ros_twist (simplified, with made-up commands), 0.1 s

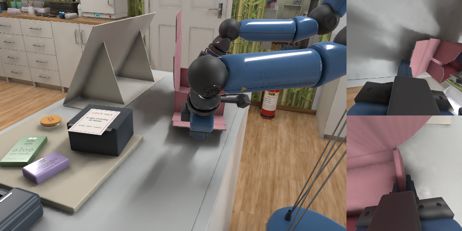R 608 -27 35, 44 11 -89, 24 -97 0, 13. L 507 338 34, 14 -51 -85, 20 -82 53, 0. Base. Camera 378 935 381, 28 -85 -44, -94 -33 3

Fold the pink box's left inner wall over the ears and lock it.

right_twist: {linear: {x: -0.001, y: 0.001, z: -0.063}, angular: {x: 0.00, y: 0.00, z: 0.00}}
right_gripper: {position: 0.004}
left_twist: {linear: {x: 0.013, y: -0.048, z: 0.095}, angular: {x: 0.08, y: -0.22, z: 0.14}}
left_gripper: {position: 0.000}
cmd_vel: {linear: {x: 0.000, y: 0.000}, angular: {z: 0.00}}
